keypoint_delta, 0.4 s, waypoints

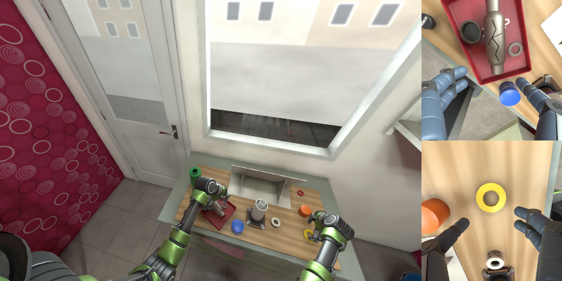R 539 897 292, -1 100 -1, -32 -1 -95, 69, tips 0 -44 145, 12 42 147, -12 43 147. L 40 818 400, 0 100 0, 92 0 40, 75, tips 0 47 146, 12 -45 147, -12 -45 147. Base. Camera 982, 0 66 75, 100 0 0

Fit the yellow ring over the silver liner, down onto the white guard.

R519533492508500505497502499t500500500i500500500m500500500 L500500500504500502496500498t500501500i500500500m500500500 B500500500
